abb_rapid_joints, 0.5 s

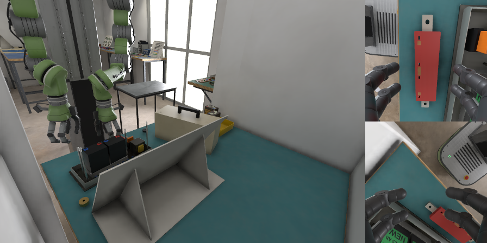R joints 4 -24 16 110 134 129 -9, 330 -218 91, -1 0 -100, -75 66 0, 54, tips 18 -35 135, 18 35 135, -18 35 135, -18 -35 135. L joints -44 -6 27 71 143 113 11, 360 -70 54, 0 0 -100, 100 8 0, 82, tips 18 49 147, 18 -49 147, -18 -49 147, -18 49 147. Torso joints 833. Base. Camera 1054 -349 494, -59 67 -45, 72 69 7
T_ROB_R: MoveAbsJ [4.4,-23.7,15.7,110.3,133.8,128.5,-9.2], vmax, fine, tool0;
T_ROB_R: g_MoveTo 53.6;
T_ROB_R: Set_thumb [18.2,-34.6,134.7];
T_ROB_R: Set_index [18.4,35.1,134.8];
T_ROB_R: Set_middle [-18.4,35.1,135.0];
T_ROB_R: Set_ring [-18.4,-35.2,135.1];
T_ROB_L: MoveAbsJ [-43.6,-5.5,27.3,70.6,143.2,112.9,10.9], vmax, fine, tool0;
T_ROB_L: g_MoveTo 81.6;
T_ROB_L: Set_thumb [18.3,48.8,146.5];
T_ROB_L: Set_index [18.4,-48.8,146.7];
T_ROB_L: Set_middle [-18.4,-48.8,146.7];
T_ROB_L: Set_ring [-18.4,48.7,146.7];
Set_torso [832.8];
Set_base [0.0,0.0,0.0];

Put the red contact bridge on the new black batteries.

T_ROB_R: Set_thumb [18.2,-34.6,134.6];
T_ROB_R: Set_index [18.4,35.3,134.8];
T_ROB_R: Set_middle [-18.4,35.2,134.9];
T_ROB_R: Set_ring [-18.4,-35.4,135.1];
T_ROB_L: MoveAbsJ [-43.7,-4.3,25.3,69.2,144.9,109.6,12.4], vmax, fine, tool0;
T_ROB_L: g_MoveTo 60.1;
T_ROB_L: Set_thumb [18.3,37.3,146.5];
T_ROB_L: Set_index [18.4,-37.0,146.7];
T_ROB_L: Set_middle [-18.4,-37.0,146.7];
T_ROB_L: Set_ring [-18.4,36.9,146.7];
Set_base [-0.1,-0.1,0.0];
